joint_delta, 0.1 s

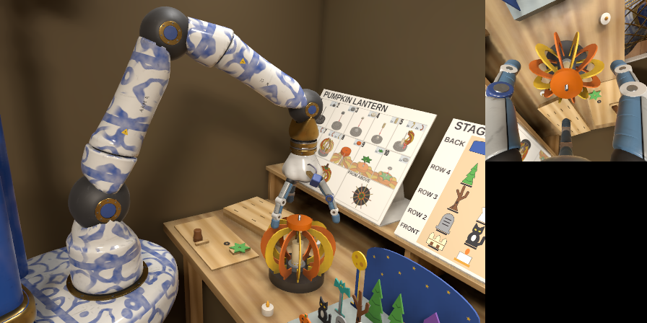R joints 17 20 -15 104 6 56 -145, 442 -213 178, 1 0 -100, -34 94 0, 142, tips 0 -83 147, 71 40 147, -71 41 147. Torso joints 516. Base. Camera -342 -685 616, 73 60 -33, 64 -77 1

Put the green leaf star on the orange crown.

R498494500499498506503499t500506500i496498500m504497500 B500500500
